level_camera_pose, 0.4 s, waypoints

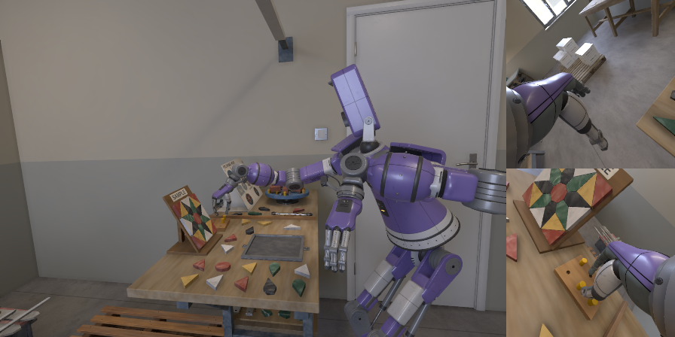R -170 409 1379, 0 100 0, -95 0 -33, 17, tips 15 24 124, 15 69 126, 6 43 74, -10 40 66. L 190 322 681, 0 100 0, 53 0 85, 96, tips 15 12 123, 21 -106 124, 4 -106 125, -13 -107 122. Base. Camera 480, -1 15 99, 100 5 0
R457602595500600500405500467017t500500500i500500500m500500500r500500500 L547580420500600500553500585096t500500500i500500500m500500500r500500500 B500500500

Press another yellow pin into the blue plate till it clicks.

R457611595500600500405500467017i500500499r500500499
